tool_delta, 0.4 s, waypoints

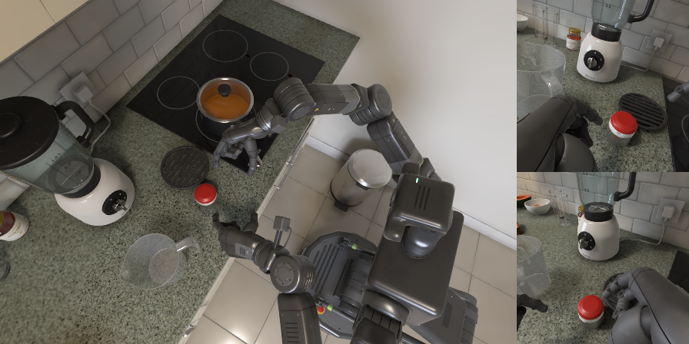R -26 606 289, -14 82 -55, -97 0 24, 49, tips 15 3 125, 15 90 126, 6 43 74, -10 40 66, -21 40 59. L -20 662 181, -9 65 75, 99 1 11, 51, tips 15 -2 124, 15 -92 126, 6 -44 74, -10 -40 66, -21 -39 60. Camera 775, 6 91 42, 100 -6 0

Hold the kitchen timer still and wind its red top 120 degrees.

R500500499500500500499t500500500i500500500m500500500r500500500l500499501 L499508494498499501499t500500500i500499500m500500499r500500500l500500500
